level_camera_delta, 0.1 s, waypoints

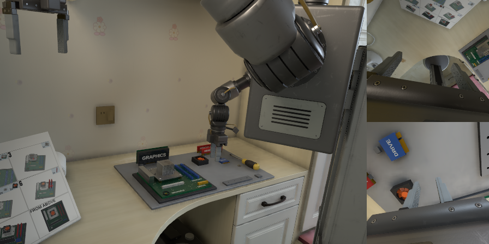R 182 523 1296, 0 100 0, 38 0 -92, 36. L -300 45 661, 0 100 0, 41 0 91, 110. Base. Camera 1351, 2 27 96, 100 -7 0

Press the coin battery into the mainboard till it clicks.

R560510523500501500500 L500500500 B500500500
